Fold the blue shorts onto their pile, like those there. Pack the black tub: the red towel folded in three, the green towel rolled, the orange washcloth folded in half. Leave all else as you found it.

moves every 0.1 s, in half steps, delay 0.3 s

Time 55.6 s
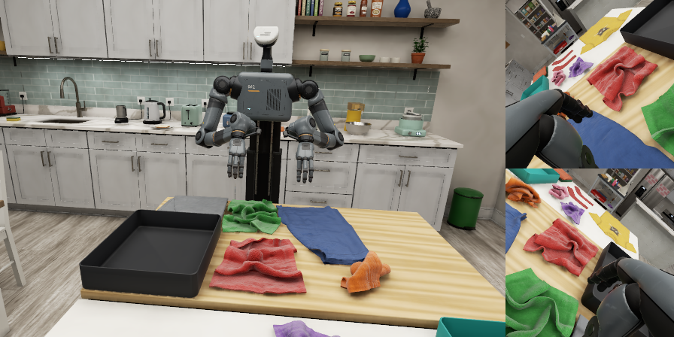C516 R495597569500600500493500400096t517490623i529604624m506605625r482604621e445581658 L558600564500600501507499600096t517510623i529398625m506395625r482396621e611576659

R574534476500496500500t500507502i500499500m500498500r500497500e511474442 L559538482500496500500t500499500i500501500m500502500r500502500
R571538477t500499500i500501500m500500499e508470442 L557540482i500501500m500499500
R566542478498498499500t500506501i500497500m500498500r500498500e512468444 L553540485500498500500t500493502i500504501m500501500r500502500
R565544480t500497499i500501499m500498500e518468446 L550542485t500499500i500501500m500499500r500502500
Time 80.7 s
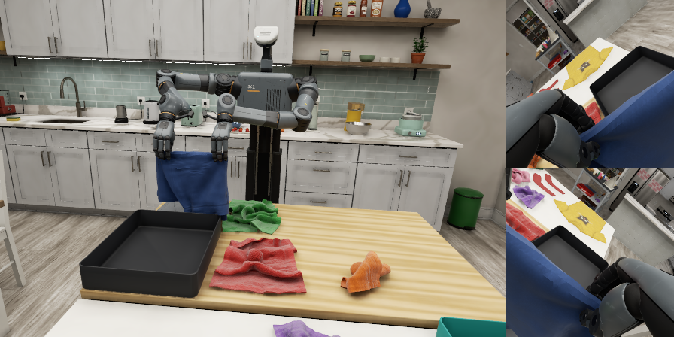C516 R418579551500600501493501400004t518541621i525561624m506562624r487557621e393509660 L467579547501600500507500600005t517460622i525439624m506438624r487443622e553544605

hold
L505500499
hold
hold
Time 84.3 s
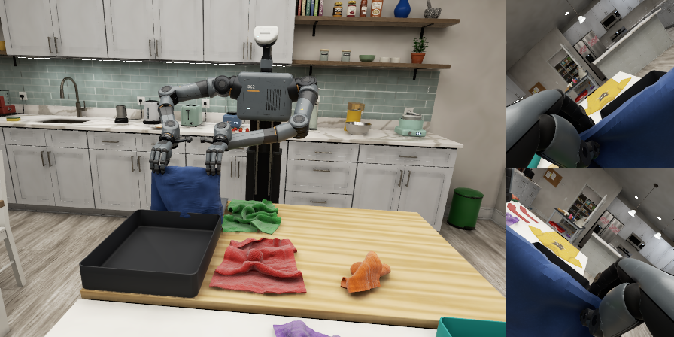C516 R414595555497591460493460409004t518542621i525562624m506562625r487557621e392530677 L463595551497591459507541591005t517460622i525439625m506438625r487444621e556555610

R502528536497500501500e506520534 L504526537496500500500
R504528537496500500500e508522535 L504528537
R504526537e509524536 L504528537497500501500
R504524537 L504526537
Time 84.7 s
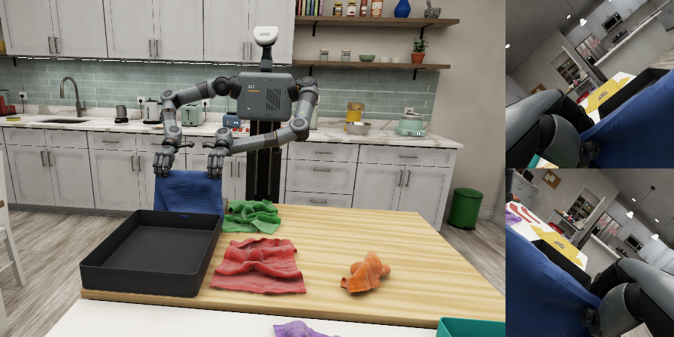C516 R415601562496590457493457410004t518542621i525562624m506562625r487557621e393536684 L464601558496590457507543590005t517460622i525439625m506438625r487444622e557559613

R503522534497500501500 L503522534
R503518530 L503518530498500499500
R502514524 L503514523
R503508515 L502510517
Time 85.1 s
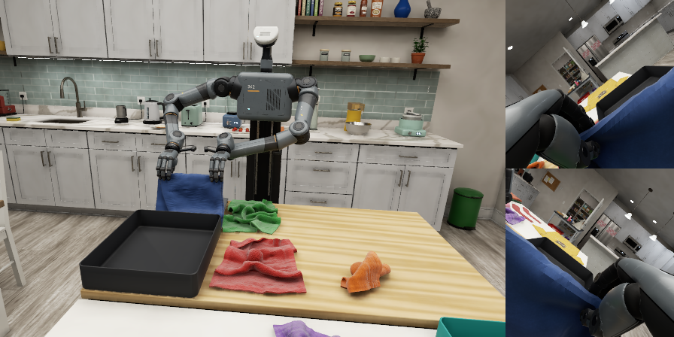C516 R415607570496590456493455411004t518542621i525562624m506562625r487557621e395541692 L464607566496590456507544589005t517460622i525439625m506438625r487444622e558562616

R500504507
hold
hold
hold
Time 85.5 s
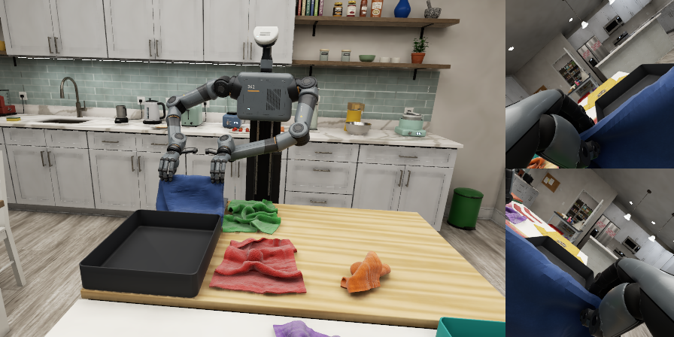C516 R416609574496589455493455411004t518542621i525562624m506562625r487557621e397543696 L465609570497589455507545589005t517460622i525439625m506438625r487444622e558564617

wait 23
Le498490492
Le497480482
Le497474477
R501502503 L501502503e496476479
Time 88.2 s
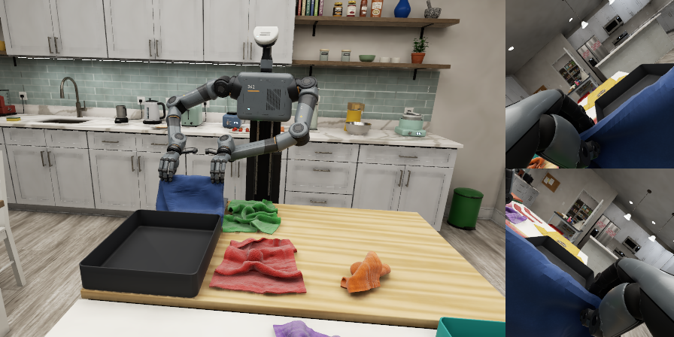C516 R416609573496589455493455411004t518542621i525562624m506562625r487557621e397543696 L464609570497589455507545589005t517460622i525439625m506438625r487444622e558564617

R503508511498500499500 L501506510497500501500e496490491
R504514521 L502512520e498504503
R503518530496500500500 L502518529497500501500e499514513
R505522535495500501500 L501522533496500500500e499522522
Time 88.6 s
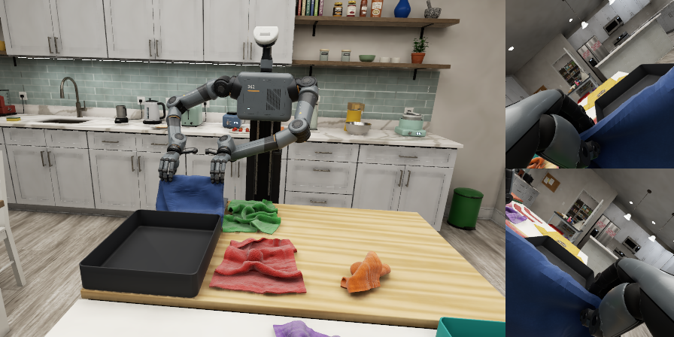C516 R416609574496589455493455411004t518542621i525562624m506562625r487557621e397543696 L464610570496589455507545589005t517460622i525439625m506438625r487444622e557559613

R505526535496500500500 L502526536496500500500
R506524534496500500500e547546546 L502526536497500501500
R506526534496500500500i498481493 L503526534497500501500
R506526534496500500500 L503526534496500500500
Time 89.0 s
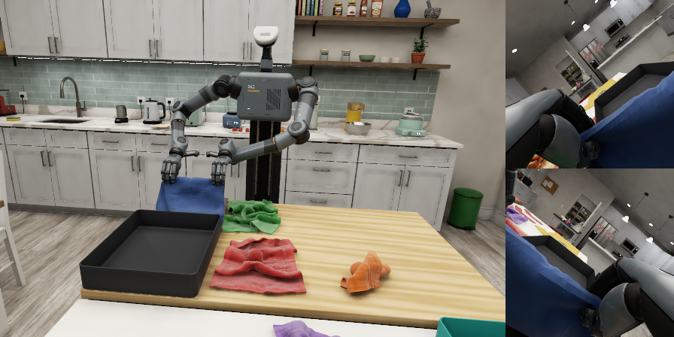C516 R417614581497588452493452412004t518542621i525562624m506562625r487557621e405552706 L465614577496588452507548588005t517459622i525439625m506438625r487444622e557563617

R504526533 L502526536496500500500
R503526534497500501500 L502526536496500500500
R503526534496500500500t503525488 L503526534497500501500
R505528535496500500500 L504526533496500502500
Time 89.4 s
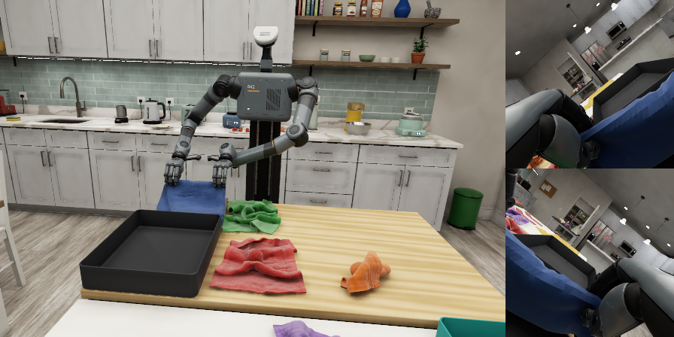C516 R417620588496587450493450414004t518542621i525562625m506562625r487557621e422566717 L465620584496586450507550586005t517459622i525439625m506438625r487444622e556566621

R506526534496500500500 L502528532496500502500
R503526534496502500500i498480492r500498500 L501528533496500500500
R501526533m500489495 L503528534
R503526534497500501500e544504505 L502526536497500501500
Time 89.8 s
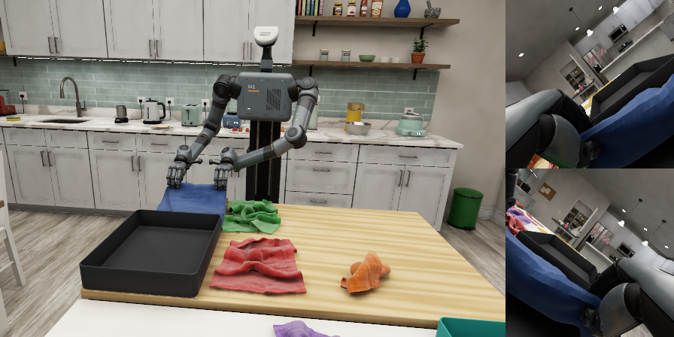C516 R418626595496585448493448415004t517542621i525562625m506563625r487557621e447576721 L466626591495585448506553585005t517459622i525439625m506438625r487444622e555570625

R503526534496500502500e533498508 L503526534496500500500
R503526534496500500500e527496509 L503526534
R504526533496500500500e521496508 L501526533497500501500t504473487
R501526533e517496510 L502526532497500501500
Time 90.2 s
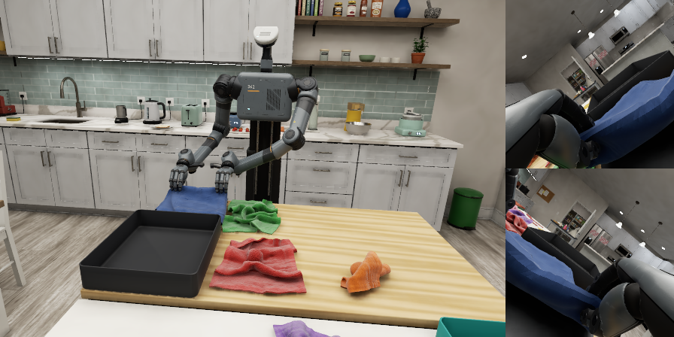C516 R418632602496584445493445417004t517542621i525562625m506562625r487556622e458577722 L466632599496583445506555583005t517459622i525439625m506438625r487444622e553573630

R502524532e513496510 L502524532497500501500
R501518526497500501500e507496509 L501520526
R502514520 L502514520498500499500i498521492
R502510513 L502508513
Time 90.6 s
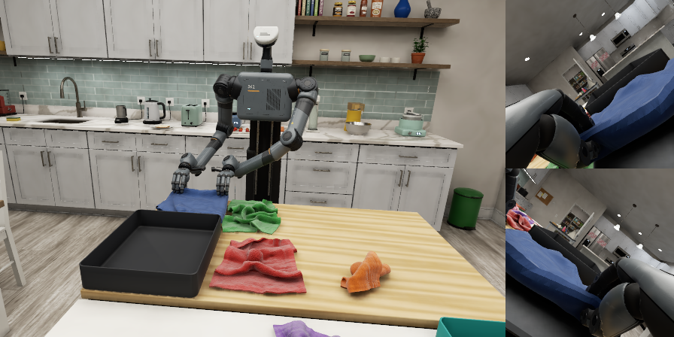C516 R419637609496583444493444418004t517542621i525562625m506562625r487557622e462576724 L467637605495582443506557582005t517459622i525439625m506438625r487444622e551575635

Lm500512495
R501502503 L499502502t504472486
hold
Lr500503499
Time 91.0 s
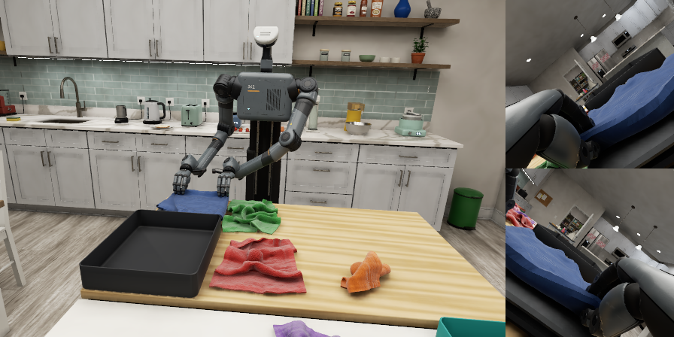C516 R419639612496582443493442418004t517542621i525562625m506562625r487557622e463576724 L467639608496582443506557582005t517460622i525439625m506438625r487443622e550576638

L502500501
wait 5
Rt503524488i498481493m500490496 Lt504475488i498519492m500511495
Rt503522490i499482494 Lt503479491i499516494m500509496
Rt503520491i499483494m500491496r500499499 Lt502481492i499515494
R498498499t502514494i499486495m500492497r500500499e491498504 Lt502487495i499512496m500507497r500501499
Rt500501499i500494498m500497498r500504499 Lt501499499i500505498m500503498r500497499e505504507
R499498502t499490502i500501500m500501500r499507500 L501498503t500509501i500497499m500498499r499492499
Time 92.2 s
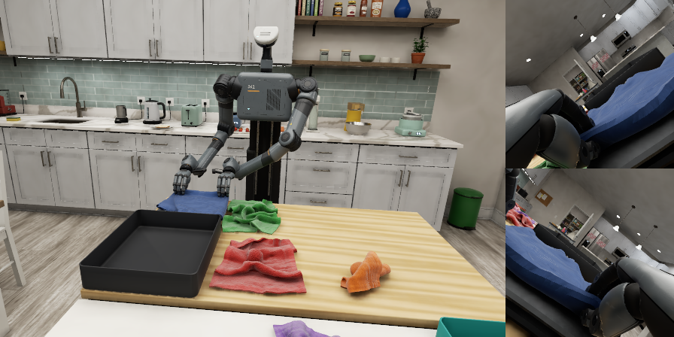C516 R419640612496582443493443418004t517542622i525562625m506562625r487557622e463576724 L467639608496582443506557582005t517460622i525439625m506438625r487444622e550576638

R500496504t499490502i500501500m500500499r500505500 L501496503i500499500m500500499r500495499
Rt500486501i501507500m500505500r499508500 L501494503t500512501i501493500m500494500r499492500
R501496503t500492501i500502500m500502500r500502500 L501496503t500506500i500496500m500497500r500497500e508506507
R501494503t500493500i501506500m500506500r499506500 L500496504t500508500i501492500m500493500r499492500e510508511
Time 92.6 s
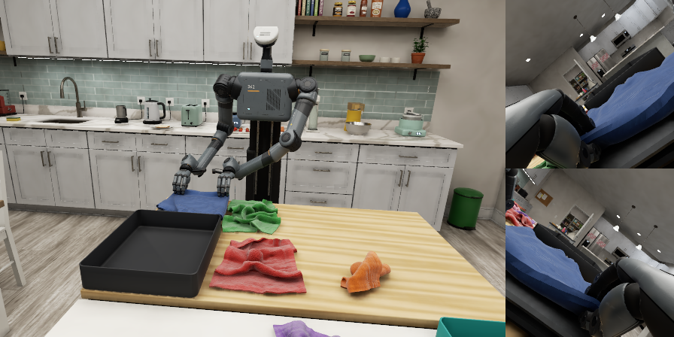C516 R419639612496582443493443418011t517535623i525562625m506563625r486562621e462575725 L467639609496582443506557582012t517466623i525438624m506437624r486439621e551577639

R500492504t500499500i500502500m500502500r500502500 L501494505t500501500i500498500m500498500r500497500e510508511
R500492504t500495500i501507500m500507500r499507500 L500492504t500506500i501494500m500493500r499493500e508506510
R500494507t500500499i500502500m500502500r500502500 L500494507500502500500t500502500i500498500m500497500r500498500e507504509
R502494517t500495500i501506500m500506500r499506500 L502496517t500507500i501493500m500493500r499493500e503500502
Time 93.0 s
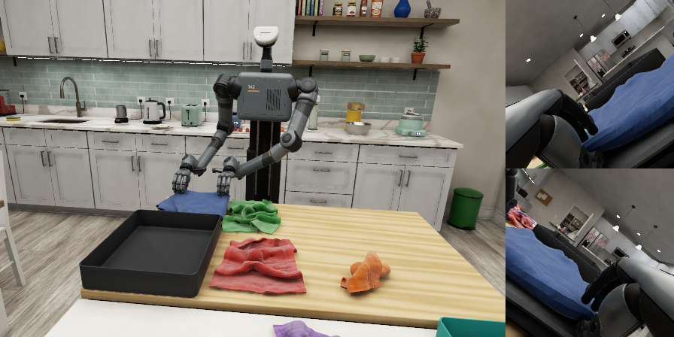C516 R419638613496582443493443418027t517524624i525567625m506567624r486567621e462575726 L467638609496582443506557582028t517475623i525431625m506432624r486432621e552578640

R502494532503500499500t500499500i500501500m500501500r500501500 L505496531502500501500t500502500i500498500m500498500r500498500e499498497
R504492549507500500500t500493500i501506500m500506500r499506500 L505492547506500501500t500506500i501494500m500495500r499494500e498498496
R504486556509500501500t500498500i500501500m500502500r500502500 L504486556510500499500t500502500i500498500m500498500r500498500
R502472540512500500500t500494500i501505500m500506500r499506500 L503474543513500498500t500505500i500496500m500496500r500496500
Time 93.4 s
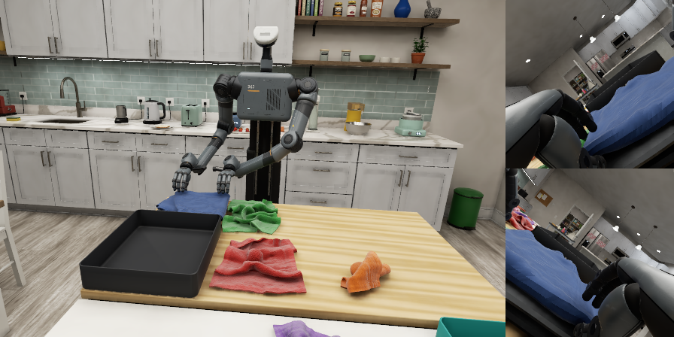C516 R419637616496582443493443418035t517521624i526573625m506573624r485573621e463572729 L467637612495582443507557582038t517480623i526426625m506426624r485426621e553578641

R502460517515500497500t500498500i500501500m500502500r500502500 L501460522515500497500t500502500i500498500m500498500r500498500e521510503
R499448497520500498500t500496500i500504500m500504500r500504500 L500448500520500498500t500503500i500497500m500497500r500497500e530514508
R496442486523500497500t500499500i500502500m500501500r500501500 L499442486523498497500t500502500e529510506
R496442479523498497500t500497500i500503500m500503500r500503500 L497444477522498499500t500503500i500498500m500498500r500498500e518500492
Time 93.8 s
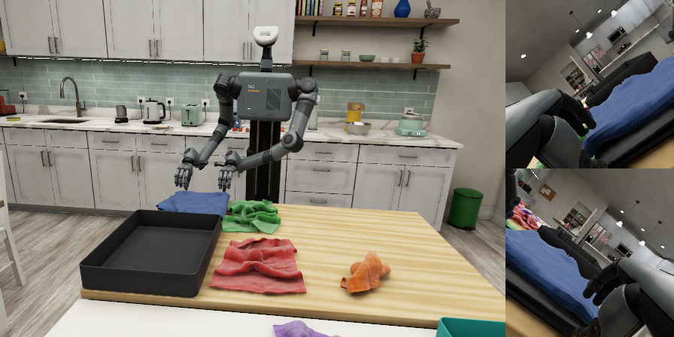C516 R420632625496586450493449414044t516516624i526577625m506577625r485577621e459564739 L468633622495586450507551586046t517484623i526422625m506422624r485422621e556579641

R496448475522500499500i500502500 L497450473522500499500t500502500
R497454473519500499500 L499456469520500498500
R498458471519500499500 L503462467517500498500
R498460471519500499500 L504462465517500498500
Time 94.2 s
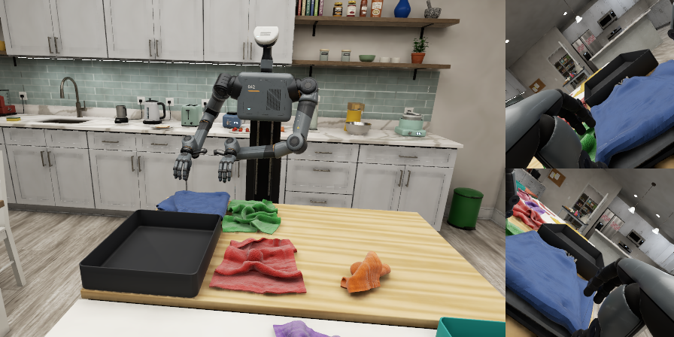C516 R419622623497593462493462408049t516514624i526579625m506580625r484580621e435550742 L468622620497593462507538592050t516486623i527420625m506420624r484420621e560580641

R498460471516498500500 L507462465517500498500
R497460470516498500500 L508462463515500497500
R495460469516500500500 L509462461514498499500
R499462467514500499500 L510462459514498499500
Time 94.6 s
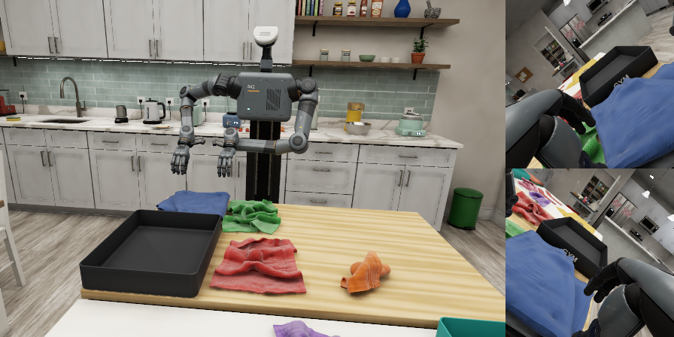C516 R419612617499597477492477403052t516513624i527580625m506581625r484581621e402522724 L468612612498597478508523597052t516488623i527420625m506419624r484419621e562579637

R498462464514500499500e483438434 L513464459514500499500e503488479
R499464462513500501500e488450445 L514464457513500498500
R499466462512500500500e493460452 L516464454513500498500
R498470464510500499500e496472463 L515466458510500499500
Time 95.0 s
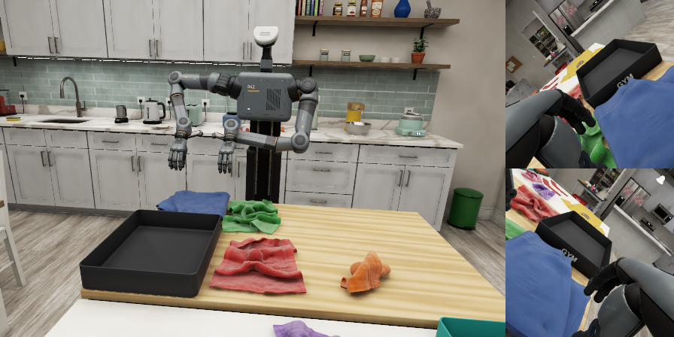C516 R419604611500599488492488401052t516513624i527580625m506581625r484581621e394506707 L470605604499599489508511599052t516488623i527420625m506419624r484419621e562577634

R497474470509500501500e499484469 L513470461507500500500
R498480476506500501500e499492478 L510478471505500499500
R500486484504500500500e499496486 L508484479504500500500
hold
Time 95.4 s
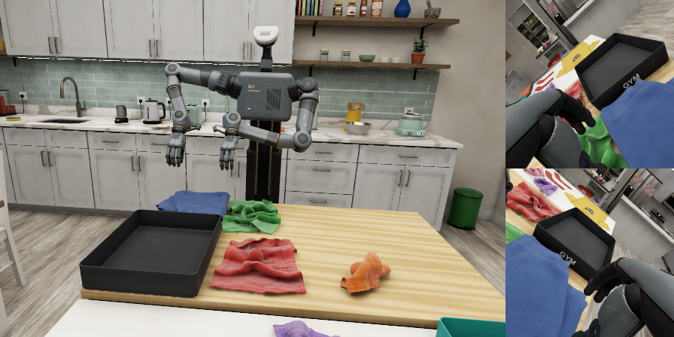C516 R418597603500600497492497400052t516513624i527580625m506581625r484581621e393499699 L474598595500600497508503600052t516488623i527420625m506419624r484419621e563575630

hold
R500498500 L500500500
hold
B501500501
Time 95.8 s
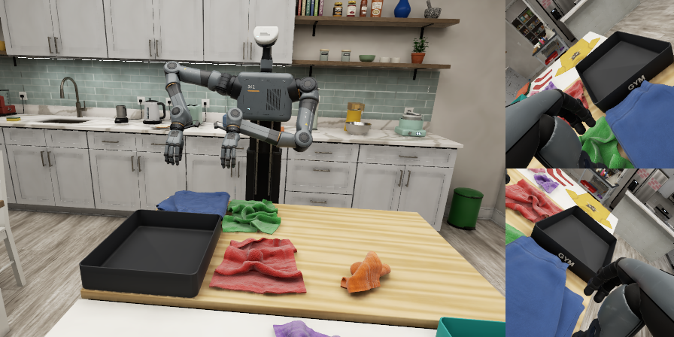C516 R418595601500600500492500400052t516513624i527580625m506581625r484581621e393499697 L475595591499600500508500600052t516488623i527420625m506419624r484419621e563574629

B509500509
B524501524
L501502494 B540501541
R503506483 B549502551
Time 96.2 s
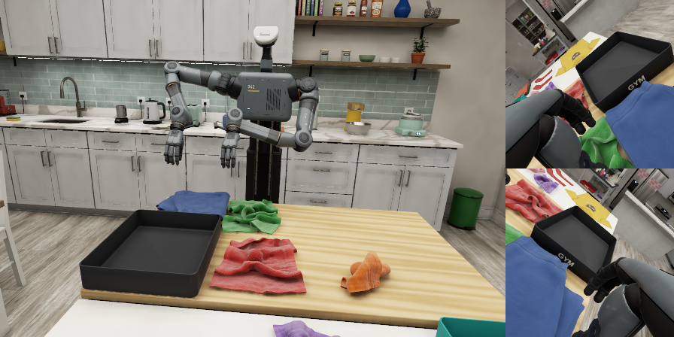C516 R418595600500600500492500400052t516513624i527580625m506581625r484581621e393499695 L475595591499600500508500600052t516488623i527420625m506419624r484419621e563574628

B552503553
B547502549
R503496506 L503496506 B536501534
B519501517
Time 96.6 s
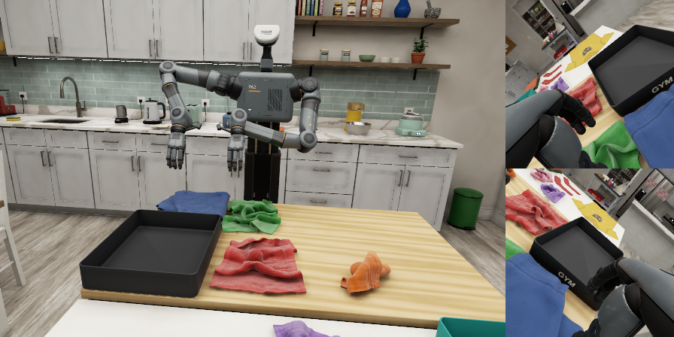C516 R429595571500600500505500400052t516513624i527580625m506581625r484581621e393499658 L487595569500600499496500600052t516488623i527420625m506419624r484419621e571574615

R494494518 L495492516
hold
hold
hold
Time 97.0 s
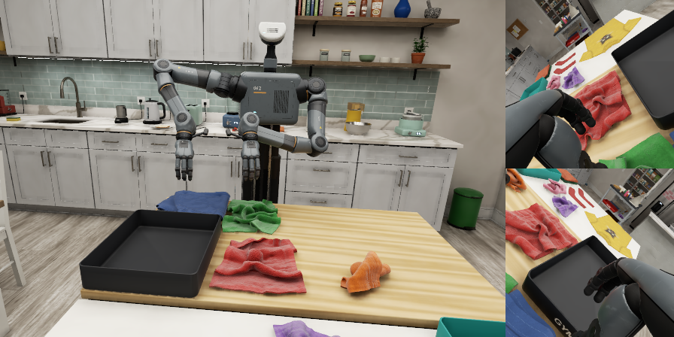C516 R441595549499600501514501401052t516513624i527580625m506581625r484581621e396499639 L499595552499600500487500599052t516488623i527419625m506419624r484419621e576574609

L504504493
hold
hold
hold
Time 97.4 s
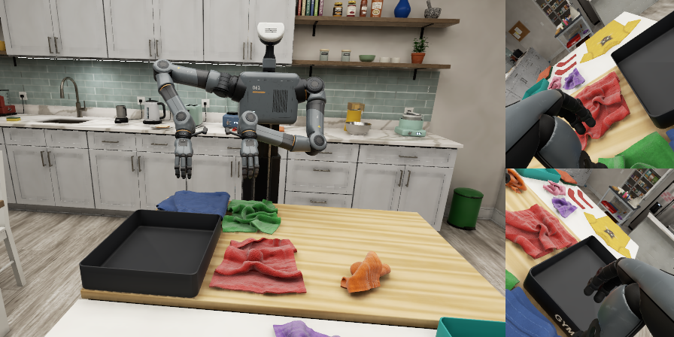C516 R439595552500600500513500401052t516513624i527580625m506581625r484581621e395499641 L497595554500600499487500599052t516488623i527419625m506419624r484419621e576574609

hold
hold
hold
Re496518511
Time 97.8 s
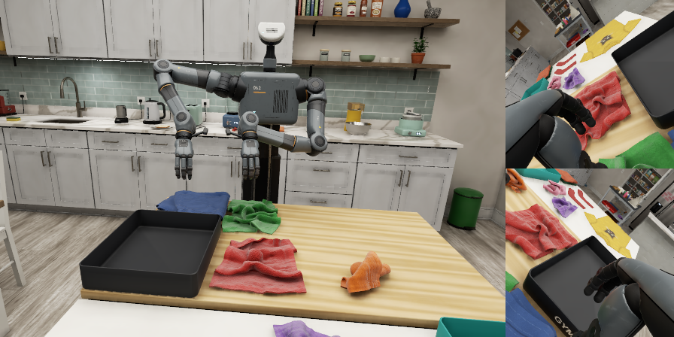C516 R439595552500600500513500401052t516513624i527580625m506581625r484581621e395499640 L497595554500600499487500599052t516488623i527420625m506419624r484419621e576574609

Re492532521
Re493534519
Re494538522
Re495544525
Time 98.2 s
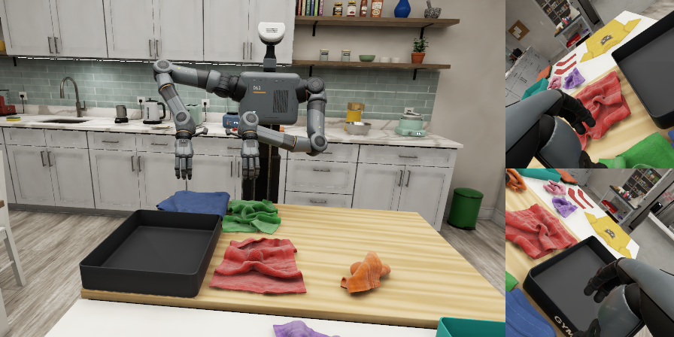C516 R440595551500600500513500401052t516513624i527580625m506581625r484581621e395502642 L498595554500600500487500599052t516488623i527420625m506419624r484419621e576574609

Re497554529
R504502498e500554523 L504502498e497504501
R517508491500502500500e500544496 L515508490500502500500e513502501
R534516481500504500500 L528516479500504500500e530498501
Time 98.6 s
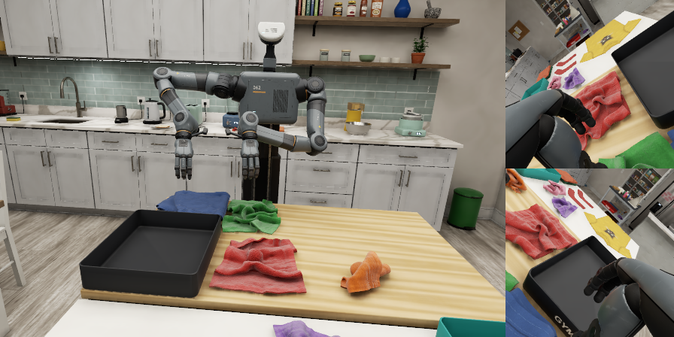C516 R440595551500600500513500401052t516513624i527580625m506581625r484581621e394511648 L497595554500600500487500599052t516488623i527419625m506419624r484419621e576574609

R550526469500506500500 L543526467500506500500
R562530462500508500500 L551530460500508500500
R570532460500508500500 L555534458500508500500
R572534461500508500500 L557534459500508500500
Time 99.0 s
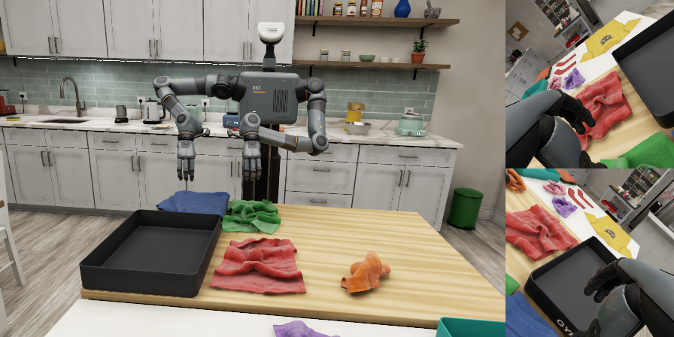C516 R444597549500600500511500401052t516513624i527580625m506581625r484581621e394521642 L501597551500600499489500599052t516488623i527420625m506419624r484419621e581574609

R572534461498508499500 L557534459500508500500
R572534461498508499500 L557534459500508500500
R572534461500508500500 L557534459500508500500
R570534460500508500500 L558534457500508500500
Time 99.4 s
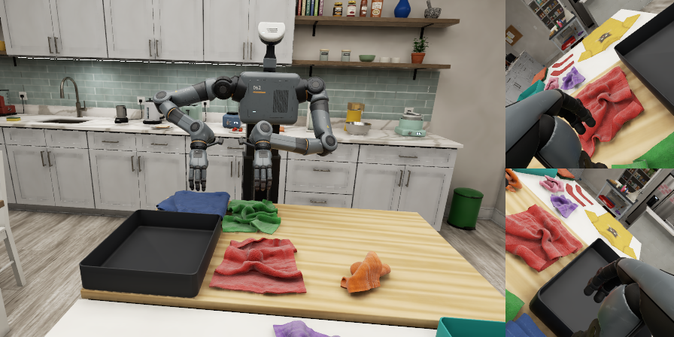C516 R459605540500600501505501400052t516513624i527580625m506581625r484581621e400542631 L513604542500600499495501600052t516488623i527419625m506419624r484419621e591573611

R570534460500508500500 L556534456500508500500
R569534462498508499500 L555534458500508500500e534486497
R564530466498508499500 L549530464500508500500
R555528470499506502500 L544526468500506500500
